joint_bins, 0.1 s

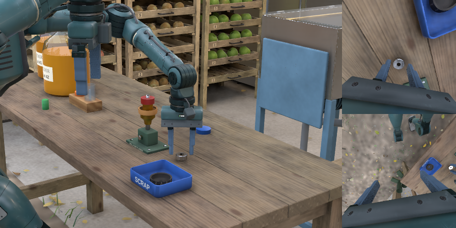R joints 114 51 -85 119 -65 102 -108, 353 -184 328, 1 0 -100, 0 100 0, 110. L joints 86 36 -109 83 89 -68 141, 513 206 31, 0 0 -100, -100 -7 0, 44. Torso joints 321. Base. Camera 606 -1254 622, -8 95 -32, 100 9 1

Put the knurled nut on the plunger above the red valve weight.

128 128 128 128 128 128 128 255 126 128 128 127 127 130 128 99 128 128 128 128
